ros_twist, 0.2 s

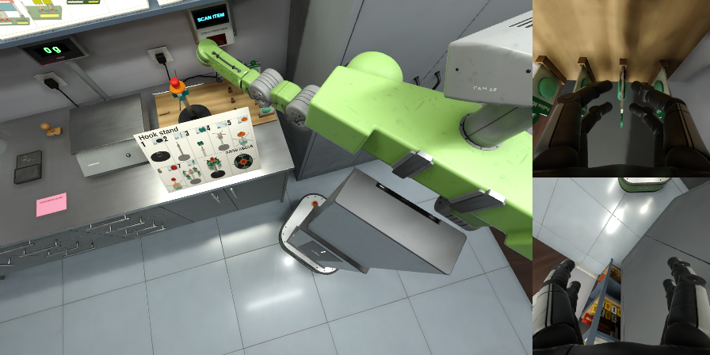R 579 -210 142, 0 0 -100, 0 100 0, 126, tips 18 -74 147, 18 74 147, -18 74 147, -18 -74 147. L 257 698 94, 45 -38 -81, 63 78 -1, 25, tips 18 21 147, 18 -20 147, -18 -21 147, -18 21 146. Base. Camera -322 165 1032, 24 20 -95, 58 -81 -2

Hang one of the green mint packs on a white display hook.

right_twist: {linear: {x: 0.000, y: 0.000, z: 0.000}, angular: {x: 0.00, y: 0.00, z: 0.00}}
right_gripper: {position: 0.126}
right_thumb: {thumb_x: 0.000, thumb_y: 0.000, thumb_z: 0.000}
right_index: {index_x: 0.000, index_y: 0.000, index_z: 0.000}
right_middle: {middle_x: 0.000, middle_y: 0.000, middle_z: 0.000}
right_ring: {ring_x: 0.000, ring_y: 0.000, ring_z: 0.000}
left_twist: {linear: {x: 0.012, y: -0.010, z: -0.024}, angular: {x: 0.00, y: 0.00, z: 0.00}}
left_gripper: {position: 0.026}
left_thumb: {thumb_x: 0.000, thumb_y: 0.000, thumb_z: 0.000}
left_index: {index_x: 0.000, index_y: 0.000, index_z: 0.000}
left_middle: {middle_x: 0.000, middle_y: 0.000, middle_z: 0.000}
left_ring: {ring_x: 0.000, ring_y: 0.000, ring_z: 0.000}
cmd_vel: {linear: {x: 0.000, y: 0.000}, angular: {z: 0.00}}
